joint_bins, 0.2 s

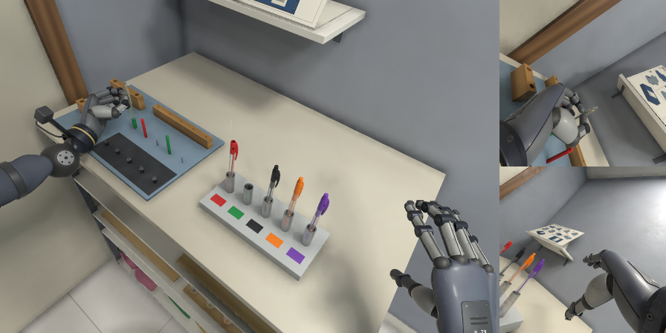R joints 11 61 -39 94 25 38 30, 542 -253 181, 67 61 -42, 31 28 91, 96, tips 15 -12 123, 21 106 124, 4 106 125, -13 107 122, -28 104 102. L joints -9 21 3 87 61 23 56, 553 416 116, 94 -31 15, -31 -95 0, 0, tips 18 -37 106, 18 -55 109, 6 -44 65, -10 -43 57, -22 -41 52. Torso joints 817. Base. Camera 214 -182 553, 58 38 -72, 61 -79 8

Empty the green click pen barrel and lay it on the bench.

128 128 128 128 128 128 128 255 128 128 128 128 128 128 128 128 128 128 128 128 128 128 128 127 129 129 130 129 127 128 1 128 128 128 128 128 128 128 128 128 128 128 128 128 128 128 128 128 128 128
